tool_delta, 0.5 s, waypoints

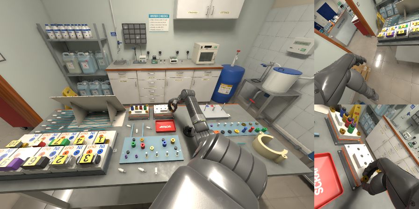R 124 563 655, 1 100 0, -64 1 77, 15, tips 13 32 124, 23 62 125, 6 62 124, -10 40 63, -21 39 57. L -550 153 -295, 0 100 0, 75 0 -67, 96, tips 15 12 123, 21 -106 124, 4 -106 125, -13 -107 122, -28 -104 102. Base. Head -48 38. Camera 639, 0 61 79, 100 0 0

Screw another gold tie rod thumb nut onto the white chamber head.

R500502499500501631486t505512497i499492498m500495499r500500495l500501496 L499499501500500500500 B500500500
